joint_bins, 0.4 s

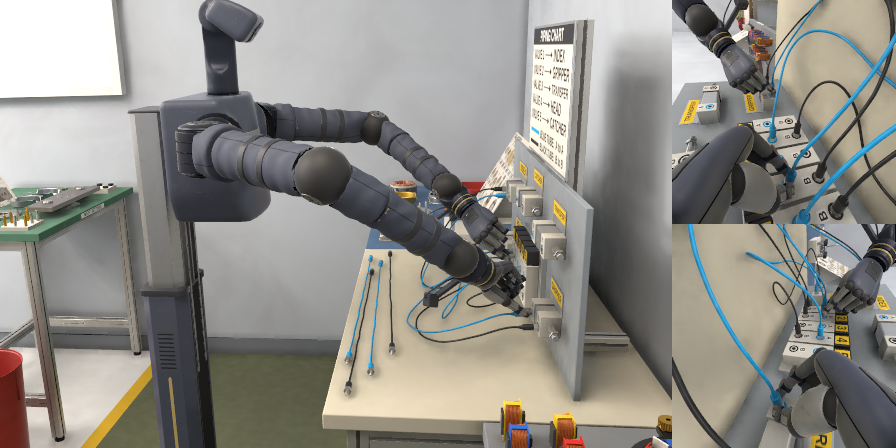R joints 89 41 -126 76 18 11 14, 687 -208 85, 73 -1 -68, 1 100 0, 0, tips 14 38 124, 19 58 126, 6 45 63, -10 43 56, -22 42 51. L joints 85 28 -111 80 62 -9 -32, 686 45 122, 75 -2 -66, 3 100 0, 0, tips 12 -37 124, 17 -57 127, 7 -45 63, -10 -43 56, -22 -42 51. Torso joints 770. Base. Camera 473 -1474 604, -12 96 -26, 99 11 -3

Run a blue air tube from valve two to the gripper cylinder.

128 128 128 127 128 129 128 0 128 129 127 128 127 127 128 128 128 128 128 128 128 128 128 128 128 128 128 128 128 128 0 127 131 130 127 124 130 128 128 128 128 128 128 128 128 128 128 128 128 128
